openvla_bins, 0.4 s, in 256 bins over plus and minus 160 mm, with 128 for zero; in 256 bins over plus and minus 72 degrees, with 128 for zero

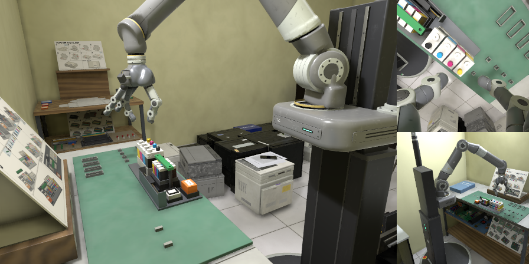R -198 -56 920, 2 96 28, -92 -9 38, 49, tips 0 -37 176, 30 124 158, 0 35 178, -30 125 157. Camera 394, -3 -96 -28

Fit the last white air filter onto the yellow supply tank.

148 100 104 128 128 128 84 128 128 128 128 128 128 128 128 128 128 128 128
